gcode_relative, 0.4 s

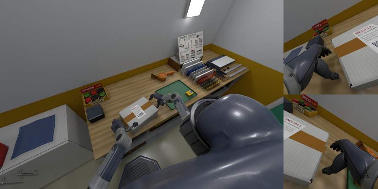R 470 -369 69, 14 24 -96, 98 13 18, 83, tips 15 -2 124, 21 96 125, 4 95 125, -13 96 121, -27 95 107. L 411 -40 70, 22 -17 -96, -96 -22 -18, 83, tips 15 2 125, 21 -96 126, 4 -96 126, -13 -97 121, -27 -93 108. Base. Head -29 51. Camera 100 -39 781, 55 -31 -77, -49 -87 0

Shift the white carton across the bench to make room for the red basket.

T1 G91 G1 X0.2 Y0.7 Z-0.4 A0.0 B0.0 C0.0 S82.7
T2 G91 G1 X-0.8 Y-1.0 Z-0.1 A0.0 B0.0 C0.0 S82.8
